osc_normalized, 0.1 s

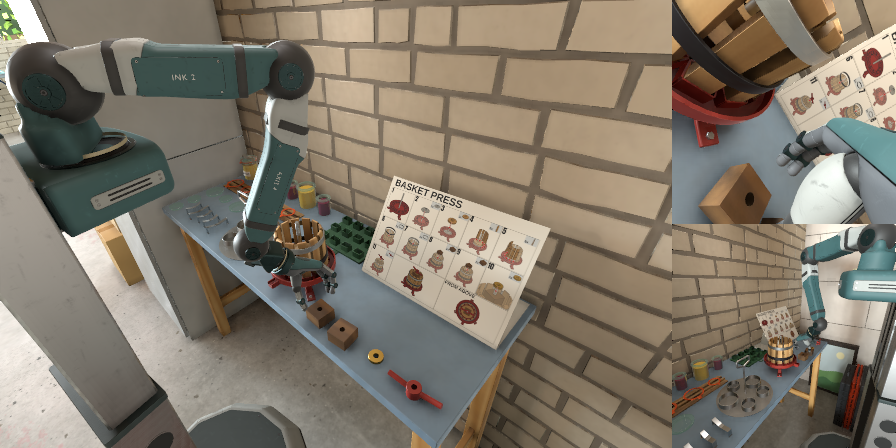R 331 -207 895, -7 -33 -94, 98 -21 0, 69, tips 15 5 125, 24 89 126, 7 89 125. Base. Camera -130 -664 1535, 65 53 -55, 59 -80 -7

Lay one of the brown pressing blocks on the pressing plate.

[0.003, 0.003, -0.011, 0.000, 0.000, 0.000, -0.42, 0.000, 0.000, 0.000, 0.000, 0.000, 0.000, 0.000, 0.000, 0.000, 0.000, 0.000, 0.000]
